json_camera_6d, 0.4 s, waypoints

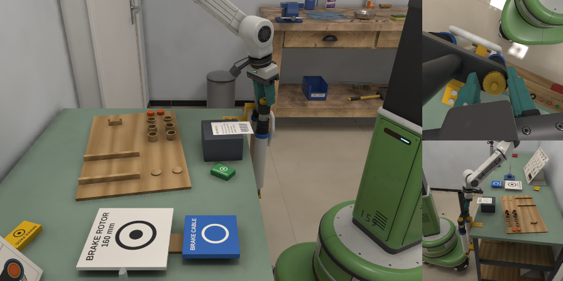R 173 -134 1150, 20 78 60, 55 41 -72, 39. Base. Camera 558, 0 -87 -49
{"arm": {"position": [0.173, -0.134, 1.150], "rotation": [0.808, -0.474, 0.349, 0.554, 0.413, -0.723], "gripper": 0.039}, "base": [0.000, 0.000, 0.000]}

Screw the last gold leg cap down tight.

{"arm": {"position": [0.173, -0.133, 1.150], "rotation": [0.618, -0.579, 0.532, 0.772, 0.317, -0.552], "gripper": 0.041}, "base": [0.000, 0.000, 0.000]}
